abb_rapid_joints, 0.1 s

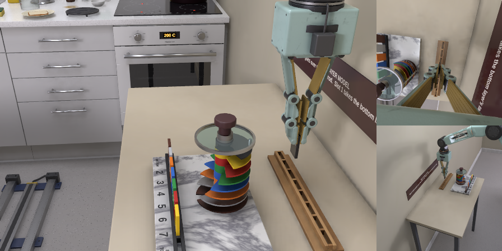R joints 7 54 62 0 64 80, 1017 -125 1009, 0 -1 -100, 100 5 0, 4. Torso joints 145. Base. Camera 779 -788 1377, 3 88 -47, 100 -4 0
MoveAbsJ [7.1,54.3,62.1,-0.4,63.5,80.3], vmax, fine, tool0;
g_MoveTo 4.4;
Set_torso [144.8];
Set_base [0.0,0.0,0.0];

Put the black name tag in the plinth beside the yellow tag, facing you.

MoveAbsJ [9.7,52.9,64.4,-0.1,62.9,77.6], vmax, fine, tool0;
g_MoveTo 0.0;
Set_base [0.1,-0.1,0.0];
